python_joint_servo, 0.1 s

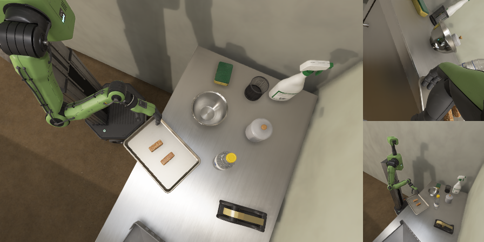R joints -11 24 129 -84 4, 398 -305 23, -4 -38 -93, 100 1 -5, 67, tips 15 6 124, 21 87 125, 4 88 125, -12 88 122. Torso joints 921. Camera 543 -582 1024, 1 26 -97, 100 0 1
arm.servo_j([-0.193, 0.428, 2.249, -1.462, 0.061])
arm.gripper.move(0.067)
arm.move_thumb(0.015, 0.006, 0.124)
arm.move_index(0.021, 0.087, 0.125)
arm.move_middle(0.004, 0.088, 0.125)
arm.move_ring(-0.012, 0.088, 0.122)
torso.move(0.921)

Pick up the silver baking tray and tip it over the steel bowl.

arm.servo_j([-0.130, 0.340, 2.223, -1.509, 0.074])
arm.move_thumb(0.015, 0.005, 0.124)
arm.move_index(0.021, 0.088, 0.125)
arm.move_middle(0.004, 0.087, 0.125)
arm.move_ring(-0.012, 0.089, 0.122)
